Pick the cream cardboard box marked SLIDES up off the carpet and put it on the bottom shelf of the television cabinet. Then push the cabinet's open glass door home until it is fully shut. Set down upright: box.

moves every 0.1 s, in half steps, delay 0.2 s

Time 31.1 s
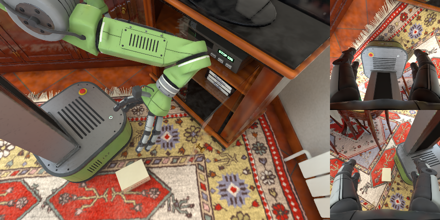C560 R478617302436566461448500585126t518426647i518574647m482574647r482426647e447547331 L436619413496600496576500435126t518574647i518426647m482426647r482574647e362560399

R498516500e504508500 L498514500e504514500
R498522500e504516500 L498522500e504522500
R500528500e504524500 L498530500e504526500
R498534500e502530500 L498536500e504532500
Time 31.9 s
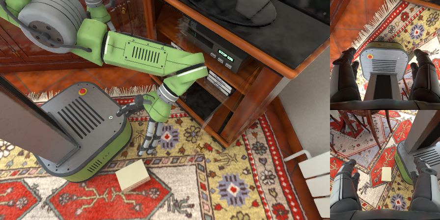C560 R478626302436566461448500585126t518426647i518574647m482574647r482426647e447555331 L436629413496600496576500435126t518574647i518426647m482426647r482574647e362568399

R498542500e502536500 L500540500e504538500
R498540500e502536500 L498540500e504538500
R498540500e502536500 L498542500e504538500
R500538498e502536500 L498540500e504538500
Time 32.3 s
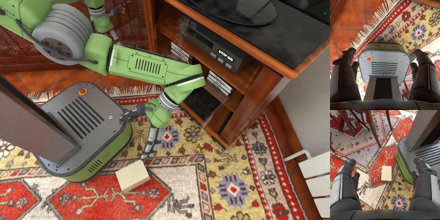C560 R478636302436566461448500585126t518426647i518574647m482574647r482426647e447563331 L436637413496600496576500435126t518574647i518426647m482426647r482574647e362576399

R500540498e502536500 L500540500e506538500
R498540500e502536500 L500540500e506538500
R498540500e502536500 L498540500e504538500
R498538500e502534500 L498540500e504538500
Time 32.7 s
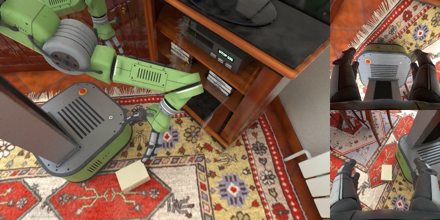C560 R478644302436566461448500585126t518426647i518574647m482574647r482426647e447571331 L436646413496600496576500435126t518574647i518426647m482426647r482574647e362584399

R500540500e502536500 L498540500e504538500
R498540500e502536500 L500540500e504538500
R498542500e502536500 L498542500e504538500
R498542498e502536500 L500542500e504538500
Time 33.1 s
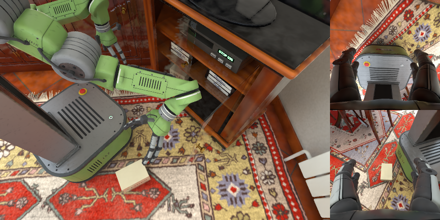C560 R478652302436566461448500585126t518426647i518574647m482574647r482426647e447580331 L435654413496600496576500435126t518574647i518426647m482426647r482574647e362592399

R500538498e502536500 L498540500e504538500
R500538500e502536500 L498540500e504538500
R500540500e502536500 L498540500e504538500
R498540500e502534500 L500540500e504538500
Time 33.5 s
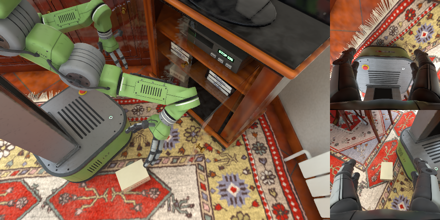C560 R478660302436566461448500585126t518426647i518574647m482574647r482426647e447588331 L435662413496600496576500435126t518574647i518426647m482426647r482574647e362600399

R498540500e502534500 L500540500e504538500
R498542500e502536500 L500542500e504538500
R498540500e502536500 L498540498e504538500
R500540498e502536500 L498540498e504538500
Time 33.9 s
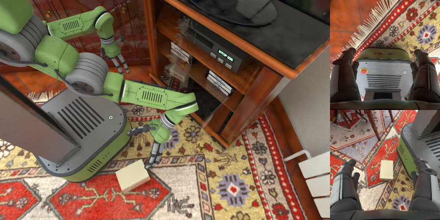C560 R478668302436566461448500585126t518426647i518574647m482574647r482426647e447595331 L436670413496600496576500435126t518574647i518426647m482426647r482574647e362608399

R500540498e502536500 L498540500e504538500
R500538500e502536500 L498540500e504538500
R500538500e500536500 L500538500e504538500
R498540500e500536500 L500540500e504538500
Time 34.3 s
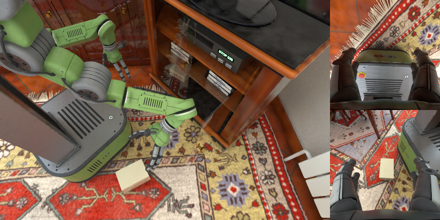C560 R478676302436566461448500585126t518426647i518574647m482574647r482426647e447604331 L435678413496600496576500435126t518574647i518426647m482426647r482574647e362617399

R498542500e502536500 L500542500e504538500
R498542500e502536500 L498542500e504538500
R500540498e502536500 L498540500e504538500
R500538498e502536500 L498540500e504538500
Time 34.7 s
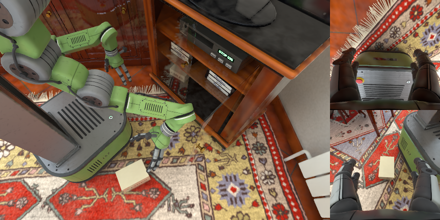C560 R478684302436566461448500585126t518426647i518574647m482574647r482426647e447612331 L436686413496600496576500435126t518574647i518426647m482426647r482574647e362625399

R500538500e502534500 L500540500e504538500
R498542500e502536500 L500542500e504538500
R498540500e500536500 L500540500e504538500
R500540500e500536500 L498540500e504538500
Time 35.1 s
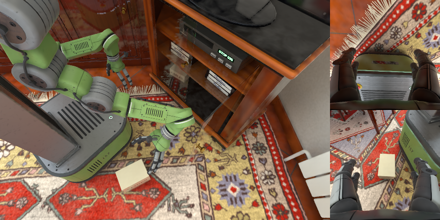C560 R478692302436566461448500585126t518426647i518574647m482574647r482426647e447620331 L435694413496600496576500435126t518574647i518426647m482426647r482574647e362633399

R500540500e502536500 L498540500e502538500
R500542500e502536500 L500542500e504538500
R500540500e500536500 L500540500e504538500
R500538498e500536500 L500540500e504538500
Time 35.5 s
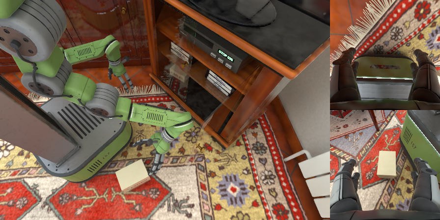C560 R478700302436566461448500585126t518426647i518574647m482574647r482426647e447628331 L435702413496600496576500435126t518574647i518426647m482426647r482574647e362641399

R498540498e500534500 L498540500e502538500
R498542500e502536500 L498542500e502538500
R500540500e500536500 L500540500e504538500
R500536500e500534500 L500538500e504538500
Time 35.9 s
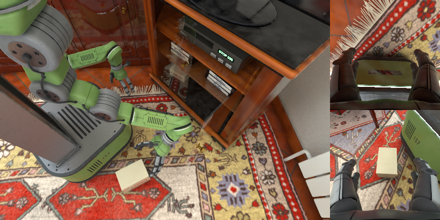C560 R478708302436566461448500585126t518426647i518574647m482574647r482426647e447636331 L435710413496600496576500435126t518574647i518426647m482426647r482574647e362649399

R500532500e500532500 L500532500e504538500
R498528500e498528500 L500526500e504534500
R498520500e500520500 L500520500e504524500
R500512498 L500514500e504514500
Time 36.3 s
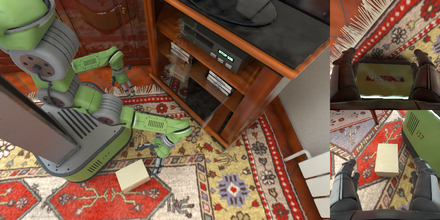C560 R478715302436566461448500585126t518426647i518574647m482574647r482426647e447644331 L435717413496600496576500435126t518574647i518426647m482426647r482574647e362657399

Le502504500
R500504500
hold
hold
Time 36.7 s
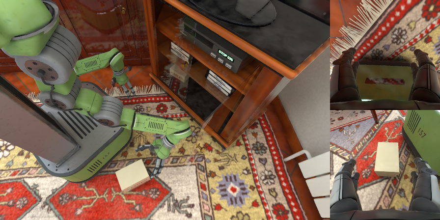C560 R478717302436566461448500585126t518426647i518574647m482574647r482426647e447647331 L436719413496600496576500435126t518574647i518426647m482426647r482574647e362661399

hold
R500504500 L498504500
R500516500e500510500 L498516500e502512500
R498532498e500526500 L500532500e502528500
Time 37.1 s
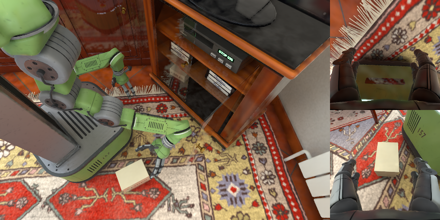C560 R478717302436566461448500585126t518426647i518574647m482574647r482426647e447647331 L436719413496600496576500435126t518574647i518426647m482426647r482574647e362660399

R498544498e500538500 L500546500e504538500
R500546500e502538500 L500548500e502538500
R500540500e502534500 L498540500e502536500
R500524500e498524500 L498524500e502530500
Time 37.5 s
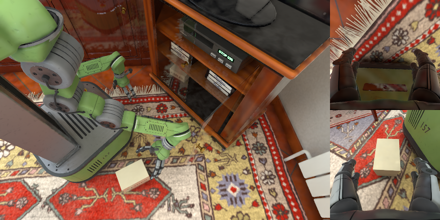C560 R478724302436566461448500585126t518426647i518574647m482574647r482426647e447652331 L435726413496600496576500435126t518574647i518426647m482426647r482574647e362665399

L500508500
hold
hold
hold
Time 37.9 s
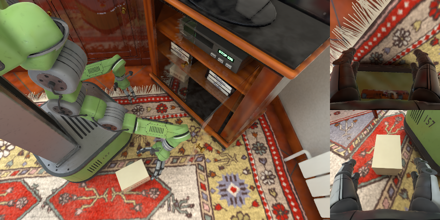C560 R478727302436566461448500585126t518426647i518574647m482574647r482426647e447657331 L435729413496600496576500435126t518574647i518426647m482426647r482574647e362671399

R492514495498500504500
R483530491493502508500
R473550488491506515500
R467562486489506519500
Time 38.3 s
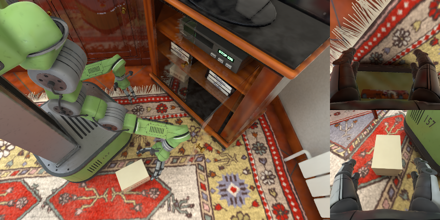C560 R477729301434564460448500585126t518426647i518574647m482574647r482426647e448658331 L435729413496600496576500435126t518574647i518426647m482426647r482574647e362671399

R465564484489506519500
R467558486489506515500
R477544488491504511500
R483532491495502508500
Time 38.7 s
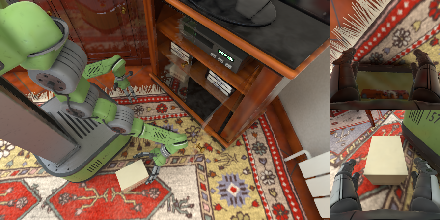C560 R470740298424551459452500588126t518426647i518574647m482574647r482426647e456661330 L435729413496600496576500435126t518574647i518426647m482426647r482574647e362671399

R492518495
R498508500500500500500
R502504500
hold
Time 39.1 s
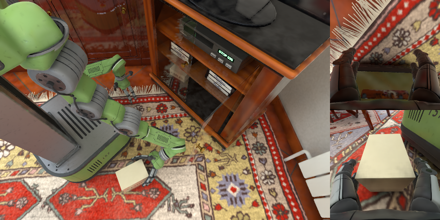C560 R466746297421545459454500589126t518426647i518574647m482574647r482426647e463662329 L435729413496600496576500435126t518574647i518426647m482426647r482574647e362671399

hold
hold
hold
hold
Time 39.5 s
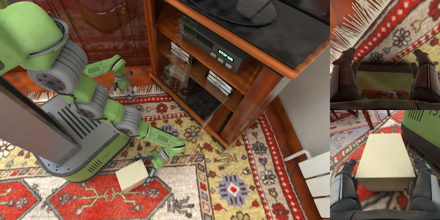C560 R467746297421545459454500589126t518426647i518574647m482574647r482426647e463663329 L435729413496600496576500435126t518574647i518426647m482426647r482574647e362671399

R502504500
hold
hold
hold
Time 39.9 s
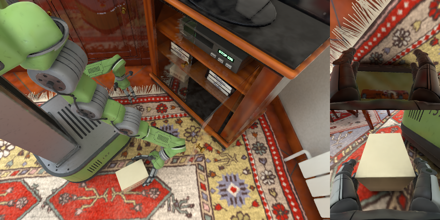C560 R467746297421546459454500589126t518426647i518574647m482574647r482426647e463663329 L435729413496600496576500435126t518574647i518426647m482426647r482574647e362671399

Rt500503500i500497500m500497500r500503500
Rt500508500i500492500m500492500r500508500
Rt500512500i500488500m500488500r500512500
Rt500510500i500489500m500489500r500511500
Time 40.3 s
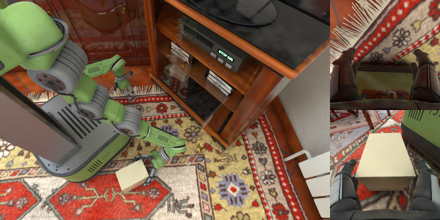C560 R467746297421546459454500589126t518428647i518572647m482572647r482428647e463662329 L435729413496600496576500435126t518574647i518426647m482426647r482574647e362671399

Rt500508500i500489500m500489500r500511500
Rt500506500i500489500m500489500r500511500
Rt500505500i500489500m500489500r500511500
R502502498t500506500i500502500m500502500r500499500
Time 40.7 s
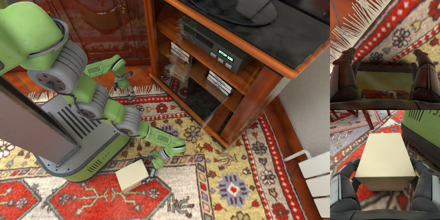C560 R467746297421546459454500589101t518441647i518558647m482558647r482442647e463662329 L435729413496600496576500435126t518574647i518426647m482426647r482574647e362671399

Rt500497500i500497500m500498500r500503500
Rt500501501i500489501m500489501r500511501
Rt500506501i500480500m500480500r500518500
Rt500509501i500480500m500480500r500520500
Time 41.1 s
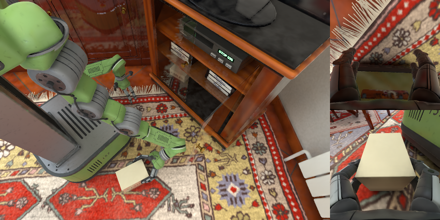C560 R467746297421546459454500589098t518443647i518557647m482557647r482444647e464662329 L435729413496600496576500435126t518574647i518426647m482426647r482574647e362671399

hold
Rt500508501
hold
hold
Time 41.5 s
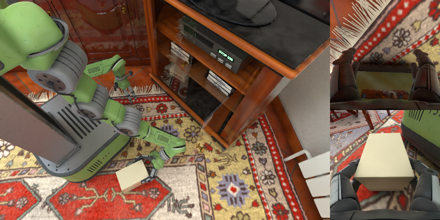C560 R467746297421545459454500589094t518444647i518554647m482554647r482444647e464662329 L435729413496600496576500435126t518574647i518426647m482426647r482574647e362671399

hold
hold
R504488502
R509474509502500498500
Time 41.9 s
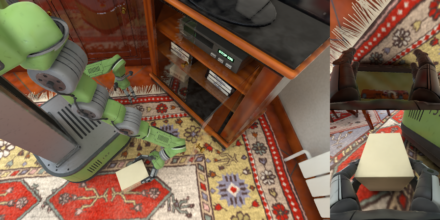C560 R467746297421545459454500589094t518444648i518554647m482554647r482444647e464662329 L435729413496600496576500435126t518574647i518426647m482426647r482574647e362671399

R525460524502502496500
R541454541502502494500
R558452558502506494500
R563458572504510494500
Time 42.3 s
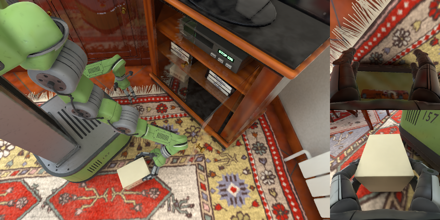C560 R470740300422548460454500589094t518444648i518554647m482554647r482444646e461661330 L435729413496600496576500435126t518574647i518426647m482426647r482574647e362671399

R565464580504514494500
R559468586505518492500e563460522
R552470592503524492500e555464522
R546472595502528494500e553466521
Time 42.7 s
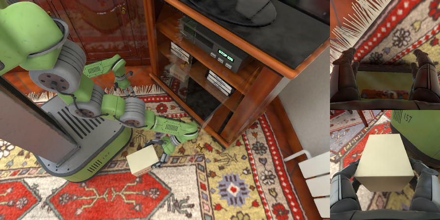C560 R483732316423554466460500592094t518444648i518554647m482554647r482444646e469653333 L435729413496600496576500435126t518574647i518426647m482426647r482574647e362671399

R538474597502534496500e551468519
R530476594502538496500e539472515
R520478587502540498500e527478510
R515480581502540498500e518482507
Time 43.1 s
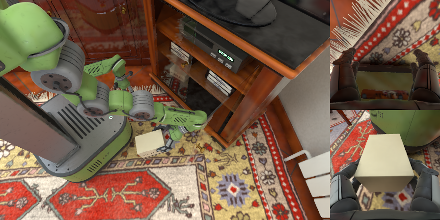C560 R492726336420558483480500598094t518444648i518554647m482554647r482444646e478647338 L435729413496600496576500435126t518574647i518426647m482426647r482574647e362671399

R507484573500540500500e510488503
R506486569500542500500e502492500
R502488562502542502500e494498496
R500488556502540502500e486502493 Le502500500
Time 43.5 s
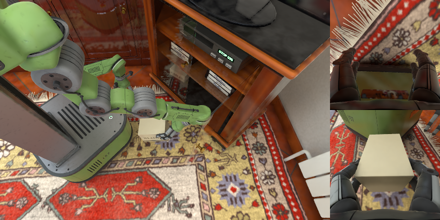C560 R494722352420560505507500600094t518444648i518554647m482554647r482444646e480644340 L435729413496600496576500435126t518574647i518426647m482426647r482574647e362671399

R501490550502540502500e481506491
R499492546502540504500
R501492540502540504500
R502494536502540504500
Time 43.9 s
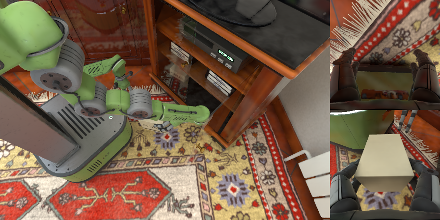C560 R494720364424559528535500594094t518444648i518554647m482554647r482444646e476646338 L435729413496600496576500435126t518574647i518426647m482426647r482574647e362671399

R504494530504540502500
R504494526504540502500
R507496520504540504500
R507498516504538504500
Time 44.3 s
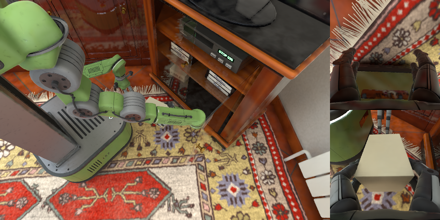C560 R495719372434557549560500580094t518444648i518554647m482554647r482444646e470647336 L435729413496600496576500435126t518574647i518426647m482426647r482574647e362671399

R511498513504538502500
R511496509504538502500
R514498501504540502500
R516498497504538502500
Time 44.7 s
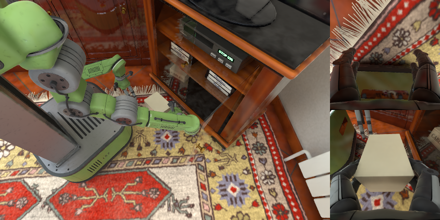C560 R498718376450555566580500561094t518444648i518554647m482554647r482444646e462649333 L435729413496600496576500435126t518574647i518426647m482426647r482574647e362671399

R518498493504538502500
R521500487506538502500
R523500481506538500500
R525500478504538500500
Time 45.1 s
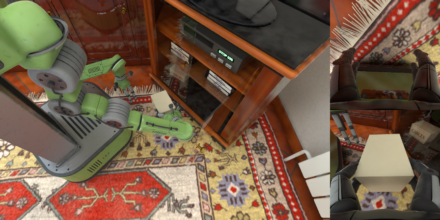C560 R502718376469553579593500536094t518444648i518554647m482554647r482444646e453650331 L435729413496600496576500435126t518574647i518426647m482426647r482574647e362671399

R528500474504538500500
R530500470506540500500
R532498466506538500500
R535498460504538500500
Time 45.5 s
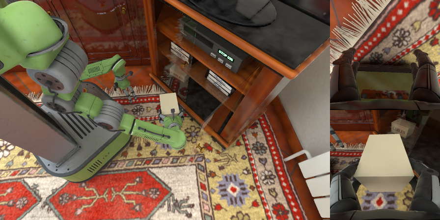C560 R508718371492551586600500509094t518444648i518554647m482554647r482444646e447651330 L435729413496600496576500435126t518574647i518426647m482426647r482574647e362671399

R537498456504538498500
R537500454504538498500
R541500453504538498500
R543500451502540498500
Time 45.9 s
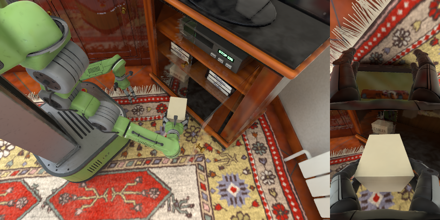C560 R516718362516548586598500481094t518444648i518554647m482554647r482444646e442652329 L435729413496600496576500435126t518574647i518426647m482426647r482574647e362671399

R545498449502538498500
R545496451502536498500
R539496458502530498500
R526500472502522500500
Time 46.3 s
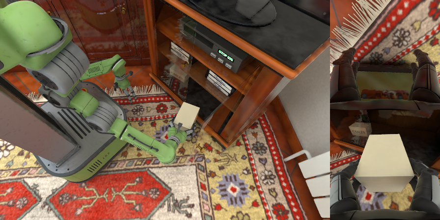C560 R527717352539546579590500456094t518444648i518554647m482554647r482444646e439653329 L435729413496600496576500435126t518574647i518426647m482426647r482574647e362671399

R513500485
R504498494500504498500
hold
hold
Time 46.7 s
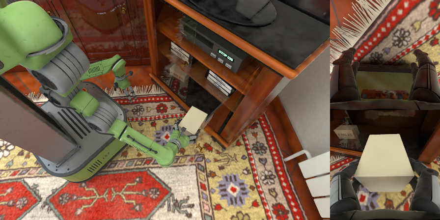C560 R532717346549546574583501444094t518444648i518554647m482554647r482444646e439654329 L435729413496600496576500435126t518574647i518426647m482426647r482574647e362671399

hold
hold
hold
R498496502
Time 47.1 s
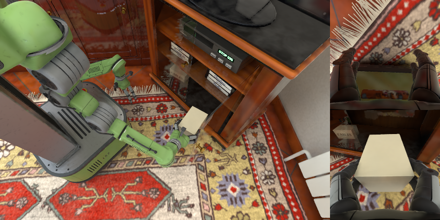C560 R532717346550546574583500444094t518444648i518554647m482554647r482444646e439654329 L435729413496600496576500435126t518574647i518426647m482426647r482574647e362671399

R498496502502500498500
hold
hold
hold
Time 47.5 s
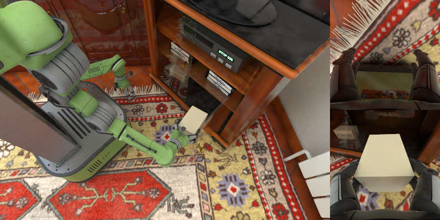C560 R532717347550546574583500444094t518444648i518554647m482554647r482444646e438653329 L435729413496600496576500435126t518574647i518426647m482426647r482574647e362671399

R509500509502502500500
R523502522502504500500
R537504540502508498500
R551504553502510498500
